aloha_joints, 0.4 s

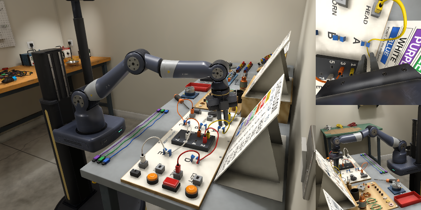R joints -7 64 26 3 84 66, 728 90 73, 10 6 -99, 86 50 11, 12. Torso joints 440. Base. Camera 924 -781 511, -46 81 -37, 88 48 -6
[-0.119, 1.111, 0.452, 0.044, 1.473, 1.156, 0.11, 0.440, 0.000, 0.000, 0.000]

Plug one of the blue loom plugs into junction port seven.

[-0.103, 1.103, 0.398, 0.092, 1.550, 1.165, 0.11, 0.440, 0.000, 0.000, 0.000]
